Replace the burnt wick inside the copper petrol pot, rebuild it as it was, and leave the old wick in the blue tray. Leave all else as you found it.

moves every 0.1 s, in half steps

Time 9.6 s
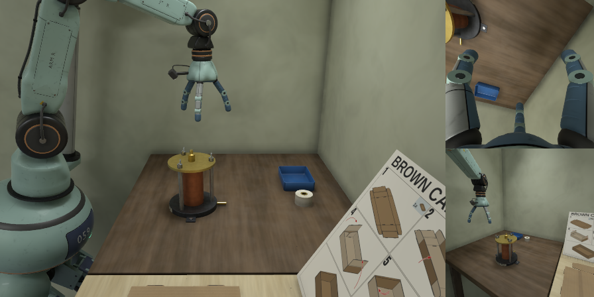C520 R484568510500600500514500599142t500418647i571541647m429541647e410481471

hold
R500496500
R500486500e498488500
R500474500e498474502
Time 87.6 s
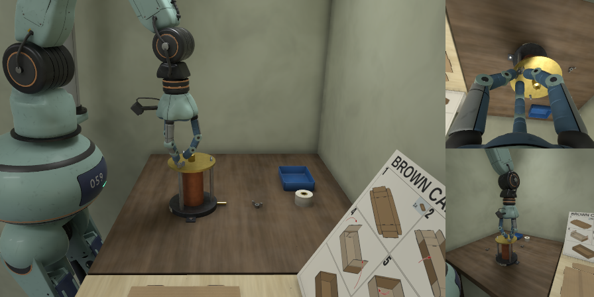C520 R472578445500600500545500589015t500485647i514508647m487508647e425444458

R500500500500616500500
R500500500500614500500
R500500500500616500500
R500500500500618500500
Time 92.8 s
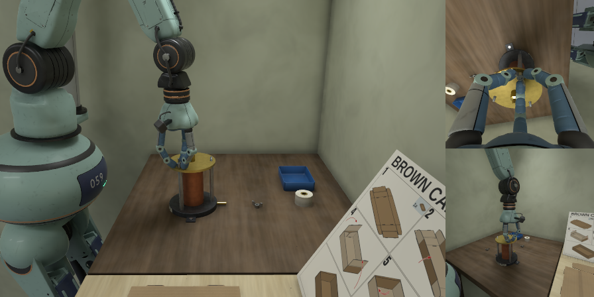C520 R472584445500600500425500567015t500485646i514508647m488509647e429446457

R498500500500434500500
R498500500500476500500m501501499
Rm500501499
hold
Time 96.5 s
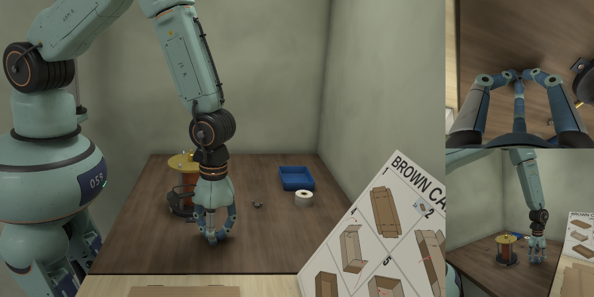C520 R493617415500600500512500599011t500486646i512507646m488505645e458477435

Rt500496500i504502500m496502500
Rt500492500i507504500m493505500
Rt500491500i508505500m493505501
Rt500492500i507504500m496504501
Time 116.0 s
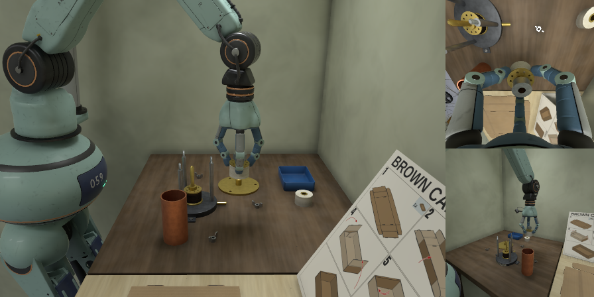C520 R508583434499600501586501449040t500474646i526515647m475515646e448460451

R525590484
R515586489
R506576495
R502558498
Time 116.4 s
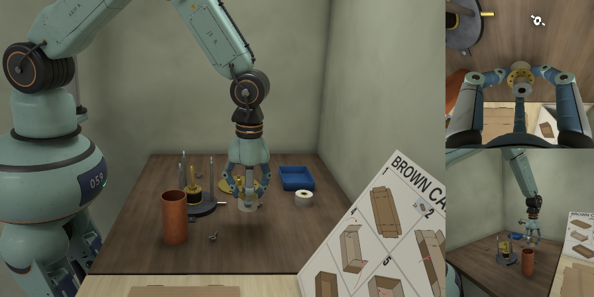C520 R512602431499600500586501449040t500474646i526515647m475515646e459472447

R500540500
R500520500
R500506500
hold
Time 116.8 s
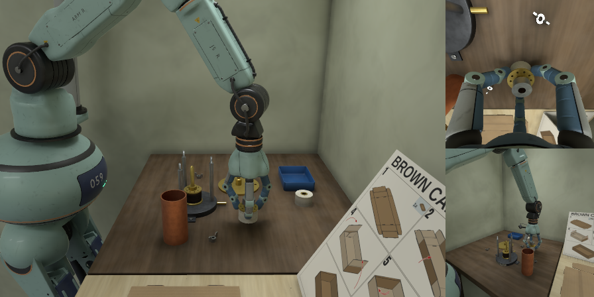C520 R513607431500600500586500449040t500474646i526515647m475515646e461476446

hold
R500514500
R500528500
R500528500
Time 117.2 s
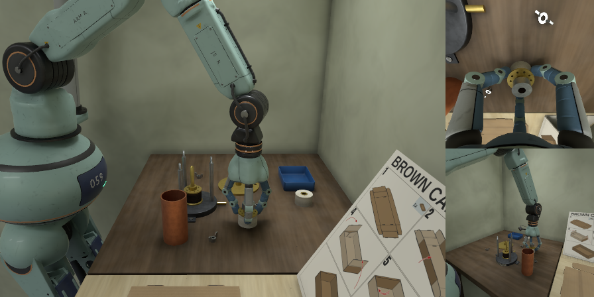C520 R512611431500600500586501449040t500474646i526515647m475515646e463478446

R500518500
hold
hold
R500502500
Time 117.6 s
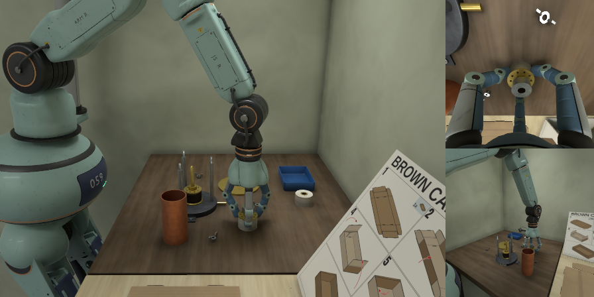C520 R512613431500600500586500449040t500474646i526515647m475515646e464480446

hold
Rt500507498i489494497m511496497
Rt500502499i496498499m504499499
Rt500499500i501501500m499500500
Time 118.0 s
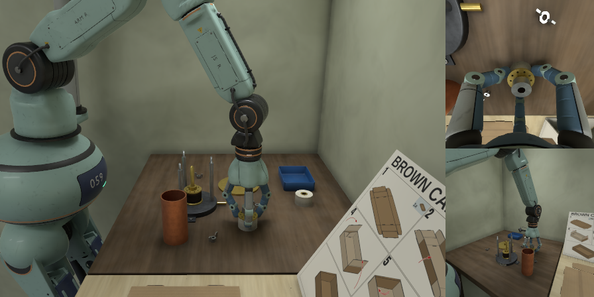C520 R512613431500600500586500449042t500473647i526515647m475515647e464480446

Rt500497500i503501500m497502500
Rt500495500i504502500m496502500
Rt500491500i506503500m494504500
Rt500494500i503502500m497502500
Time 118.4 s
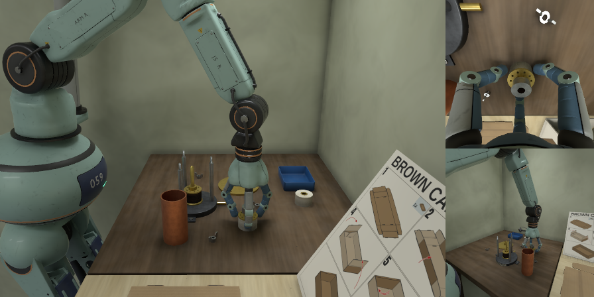C520 R512613431500600500586500449054t500466647i531518647m470518647e464480446

Ri501500500
R500498500
R500488500
R500472500i499500500
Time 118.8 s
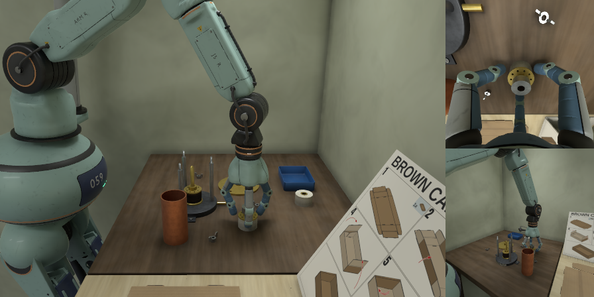C520 R512612431500600500586500449055t500465647i531518647m469518647e463479446

R500452500
R500438500
R500442500
R500458500
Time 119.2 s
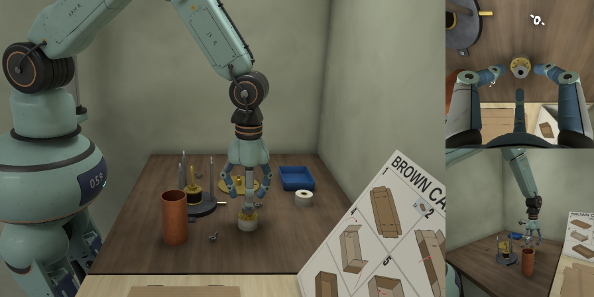C520 R512599431500600500586500449055t500465647i531518647m469518647e458472447

R500476500
hold
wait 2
Rt500497501i502501501m498501501
Rt500486504i512507503m489506503
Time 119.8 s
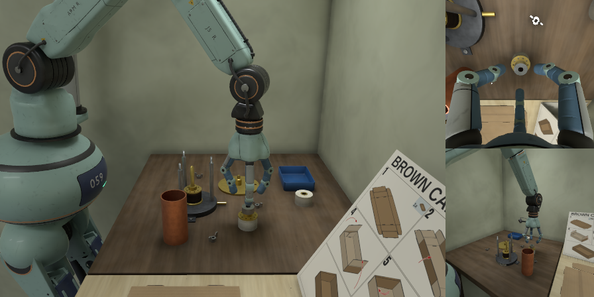C520 R512597431500600500586500449056t500464647i531518647m469518647e457470448

Rt500473504i526515503m474515503
Rt500462500i534520500m466520500
Rt500471497i529517497m471517497
Rt500480496i517510496
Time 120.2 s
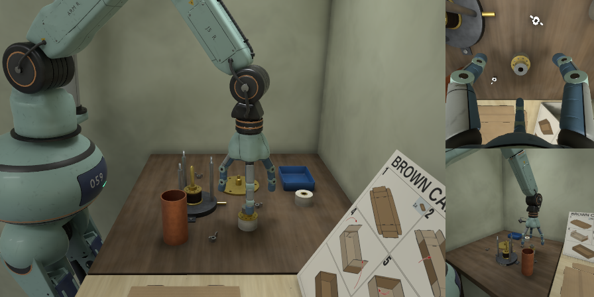C520 R512597431500600500586500449132t500427649i564537649m436537649e457470448

Rt500491497
hold
hold
R500478500t500504500i496498499m503498499
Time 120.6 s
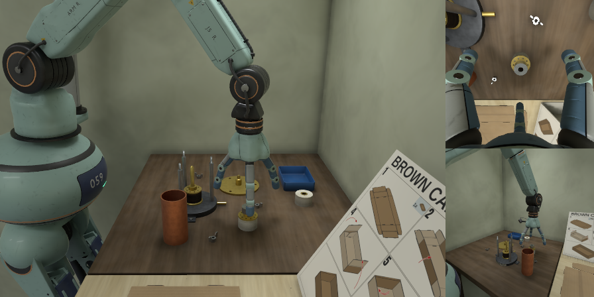C520 R512597431500600500586500449142t500418646i571541647m430541647e457470448

R498458502t500514500i490494499m510494499
R496450504
R494450505t500510500i490494500m509494500
R492450505t500506500i489494500m510494500
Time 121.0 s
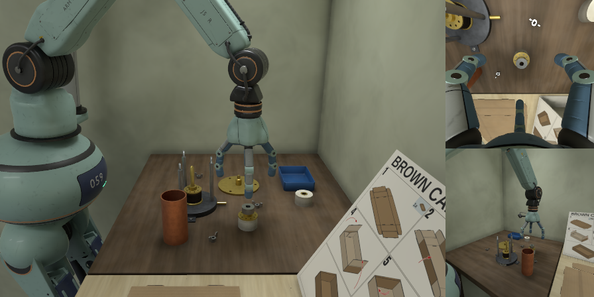C520 R512589431500600500586500449124t500431647i561535646m439535647e452464449

R487452509t500504500i489493500m511494500
R483456513t500504500i490494500m510494500
R476460518t500506500i489494500m510494500
R470466522t500508500i489494500m510494500
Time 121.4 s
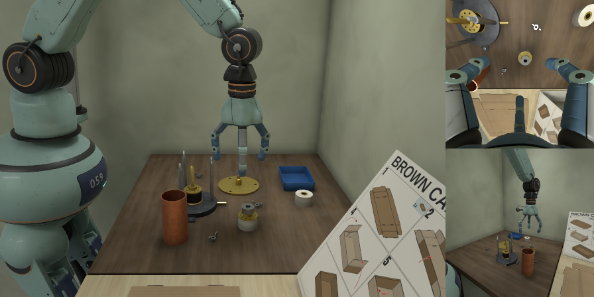C520 R508577434500600500586500449098t500438647i547527646m452527647e445457452

R464476525t500509500i489494498m510494499
R460486527t500509499i490494493m510494494
R460494527t500509500i490494490m510494491
R460498529t500508500i489494489m511494488
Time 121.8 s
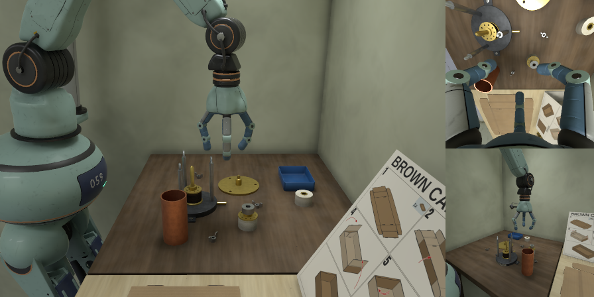C520 R499574440500600500586500449069t500449646i533519640m466519641e438451456

R460498529t500512494i490494492m510494491
R457500531t500512491i491495496m510495495
R457500531t500512488i492495498m509495498
R458500529t500512491m505497499
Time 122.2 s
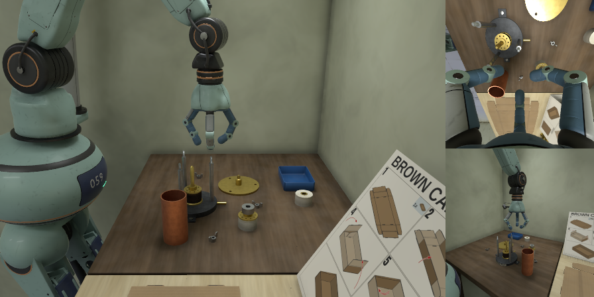C520 R490574447500600500586500449042t500464638i522513633m478513633e432447459

R458502529t500509495m504498500
R460506529t500507498i498499500
R462512527t500505499
R468524522t500505500
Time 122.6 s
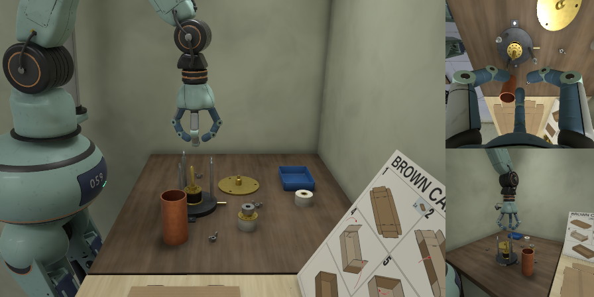C520 R482574452500600500586500449030t500474633i518511632m481511633e427445461

R479538516t500503500
R489548509t500505498i496498498m504497497
R498550502t500500499i499500500m501499500
R500552500t500501500i501500500m499500500
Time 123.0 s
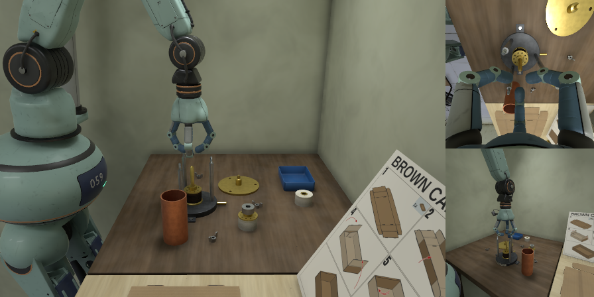C520 R478585455500600500586500449023t500479631i516510631m484509631e433448461

R500552500t500500501i502501501m498501501
R500552500
R500552500
R500552500
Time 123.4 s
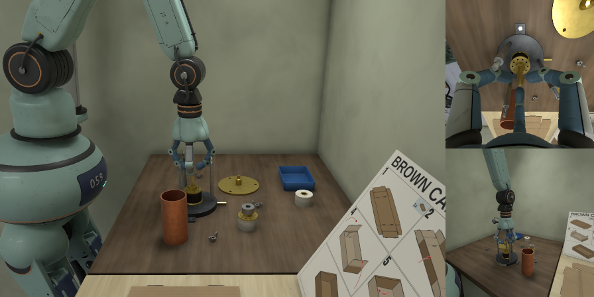C520 R478596455499600500586501449026t500479632i518510632m482510632e443454460

R500548500
R500542500
R500532500
R500522500
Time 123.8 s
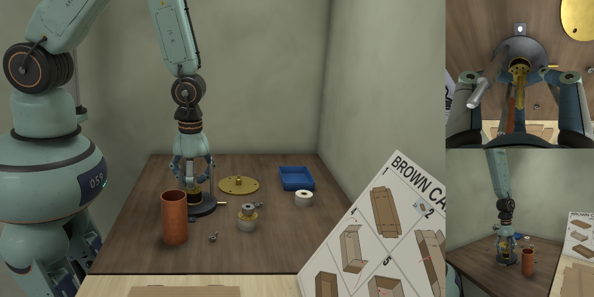C520 R478606456499600500586501449026t500479632i518510632m482510632e450461459

R500518500
hold
hold
hold
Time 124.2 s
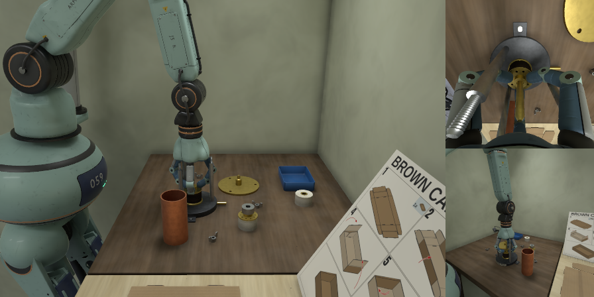C520 R478608456500600500586500449026t500479632i518510632m482510632e452462459

hold
Rt500505500i496498500m504498500
hold
Rt500505500i496498500m504498500
Rt500501500i498499500m504498500
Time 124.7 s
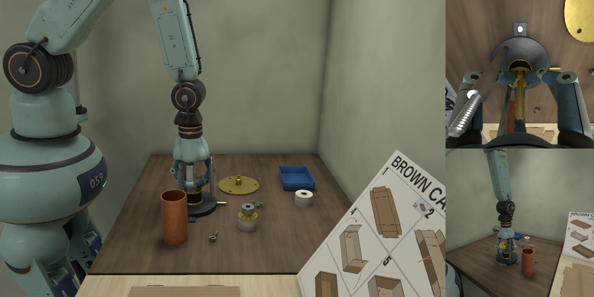C520 R478608456500600500586500449018t500484633i515509633m485509633e452462459

Rt500500499i498499498m502499498
Rt500501498i496497497m504498497
R500498500t500501499i497498498m502499498
R500484500i498499499
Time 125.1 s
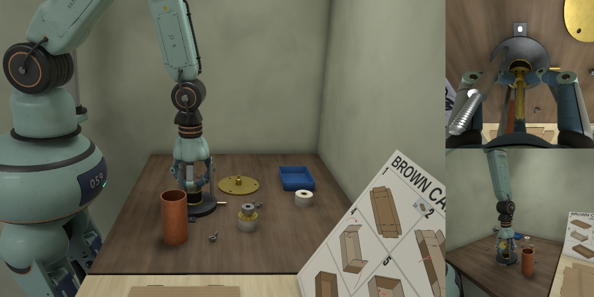C520 R478607455500600500586500449018t500483632i515508632m486508632e452462459

R500464500
R498434500
R500406500
R500394500
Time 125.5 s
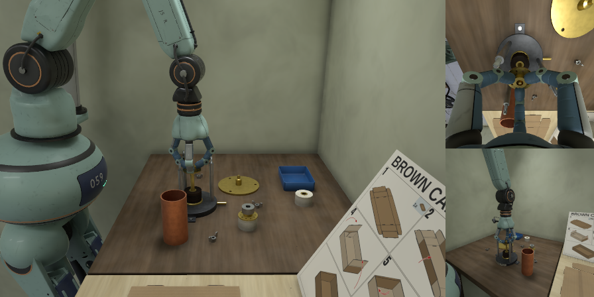C520 R478591455500600500586500449018t500483632i515508632m485508632e441453460

R504398500t500502499i497499499m502498499
R530420500i497498498m503498498
R560446503
R594474506
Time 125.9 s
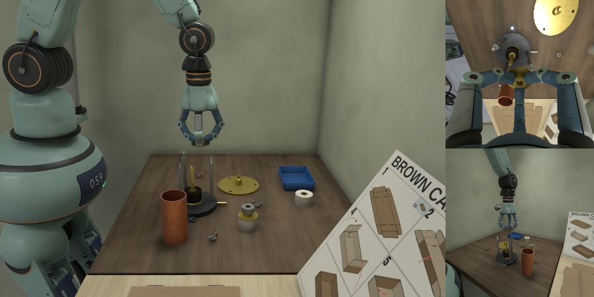C520 R487575456500600500586500449018t500483632i515508632m485508632e430446462

R624490506
R634500507
R634504507
R630508508
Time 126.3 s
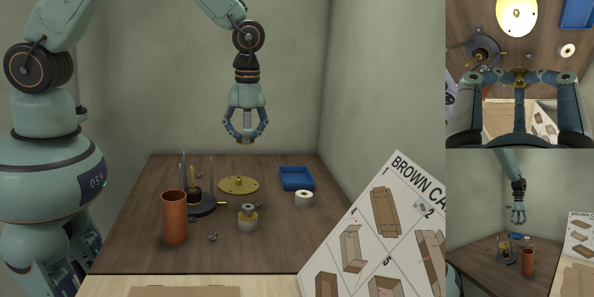C520 R513575457499600500586501449018t500483632i515508632m485508632e446457462

R630514508
R628530506
R620546506
R604570504
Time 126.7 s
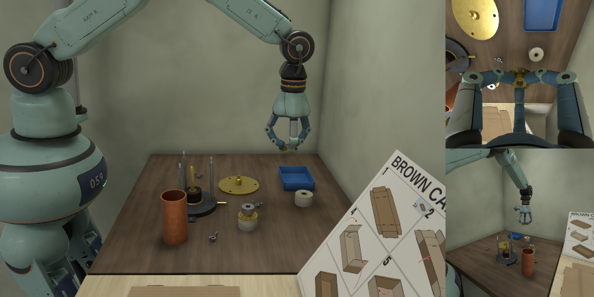C520 R543583458499600500586501449018t500483632i515508632m485508632e464477462

R582592505
R550588502
R522570502
R506540500
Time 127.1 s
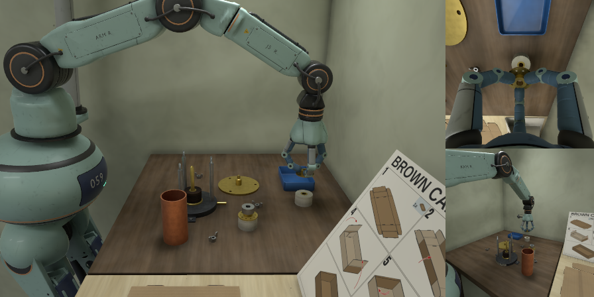C520 R552600458499600500586501449018t500483632i515508632m485508632e475497463

hold
hold
hold
hold
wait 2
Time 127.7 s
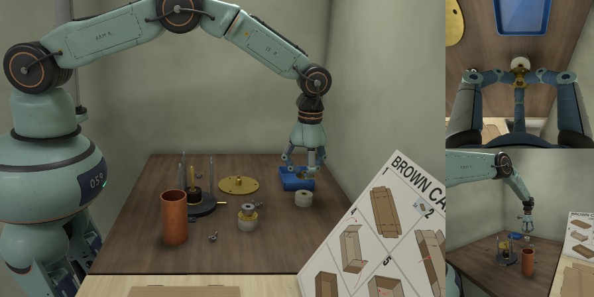C520 R552600458500600500586500449018t500483632i515508632m485508632e475498463

R500522498
R502546498
R502552500
R502544500
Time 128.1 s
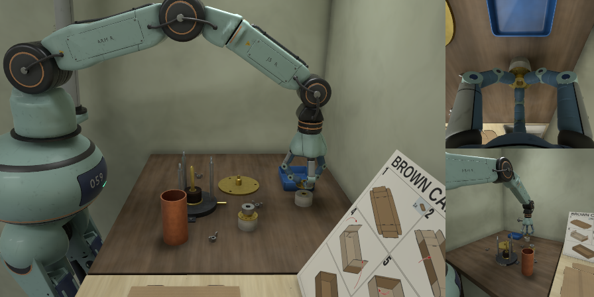C520 R553608458499600500586501449018t500483632i515508632m485508632e477503462

R500532500
R500520500
R500508500
hold
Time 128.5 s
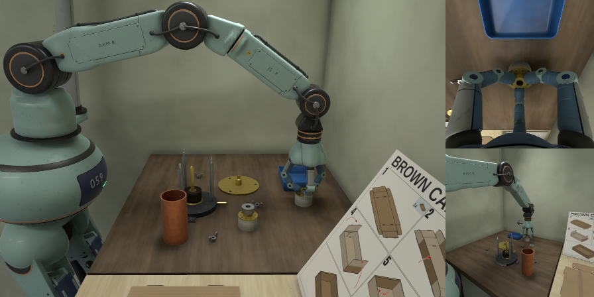C520 R553613458500600500586500449018t500483632i515508632m485508632e478506462

hold
hold
Rt500501499i498499499m501499499
Rt500500501i499500500m501500500
Rt500498500i502501500m498501500
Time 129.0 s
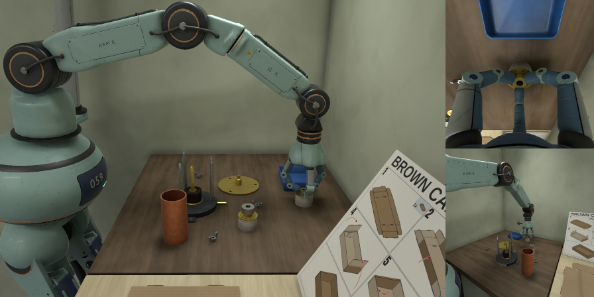C520 R553613458500600500586500449018t500483632i515508632m485508632e478506462

Rt500495500i504502500m496502500
Ri504502500m496502500
Rm497502500
Ri502501500
Rt500499500i501501500m499501500
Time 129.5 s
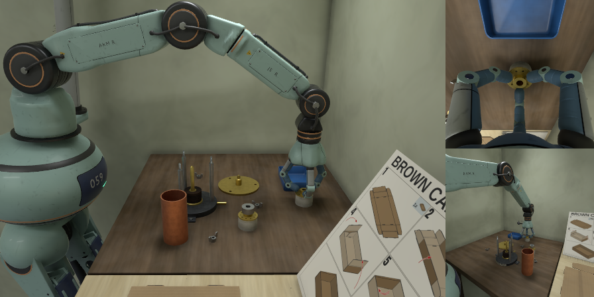C520 R553613458500600500586500449028t500478632i519511632m481511632e478506462

R500494500
R500484500
R500466500
R500448500
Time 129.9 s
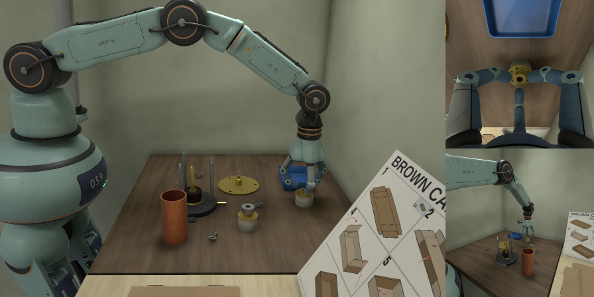C520 R553609458500600500586500449029t500477632i520511632m480511632e477503462

R500444500
R500452500
R500470500
R500488500
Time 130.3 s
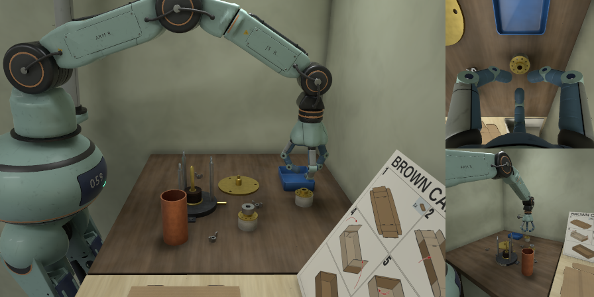C520 R553599458500600500586500449029t500477632i520511632m480511632e475497462

hold
hold
Rt500497503i502502503m498502503
Rt500485511i513508511m487508511
Rt500468515i532518516m468518516
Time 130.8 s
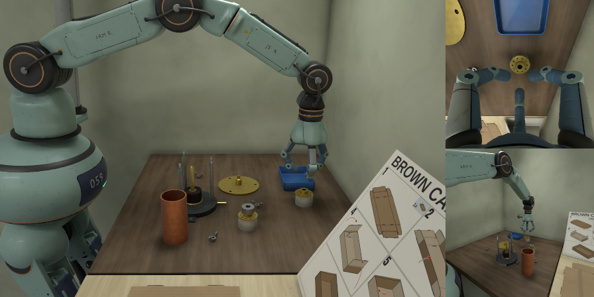C520 R553599458500600500586500449038t500473637i523514637m477513636e475497462

Rt500451511i544525511m456525511
Rt500460504i538522503m462522503
Rt500473499
hold
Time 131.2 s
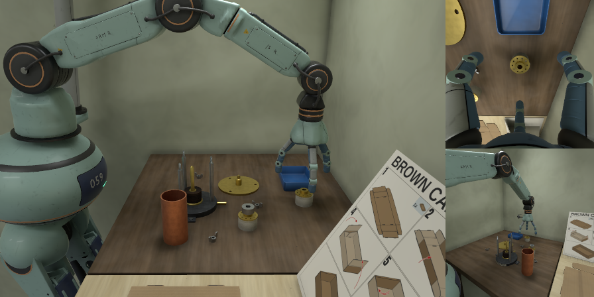C520 R553599458500600500586500449134t500426648i566538648m434538648e475497462

Rt500495499m497502499
hold
R500484500t500512500i490494500m510494500
R498454500
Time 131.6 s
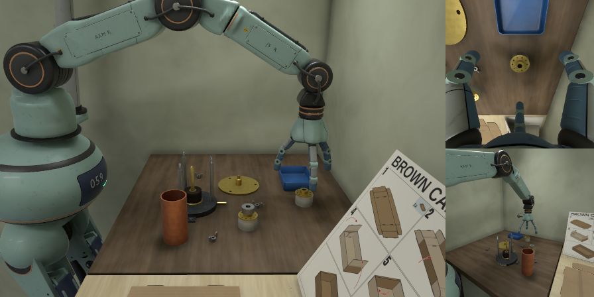C520 R553597458500600500586500449142t500421647i568539647m432539647e475496463

R488424499t500511499i491495499m509495499
R472402498t500507499i492495499m509495499
R448406498t500505500i491495500m510495500
R422432496t500505500i490494500m510494500
